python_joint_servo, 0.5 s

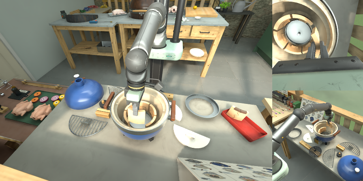R joints -5 62 -11 45 11 63 86, 791 6 213, 19 0 -98, 98 0 19, 13. Torso joints 582. Base. Camera 1109 106 644, -70 -21 -68, -25 97 -4
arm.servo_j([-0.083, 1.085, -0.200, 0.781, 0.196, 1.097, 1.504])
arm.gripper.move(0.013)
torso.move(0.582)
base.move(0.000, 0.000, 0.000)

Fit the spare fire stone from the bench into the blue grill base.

arm.servo_j([-0.083, 1.094, -0.201, 0.795, 0.198, 1.072, 1.507])
arm.gripper.move(0.000)
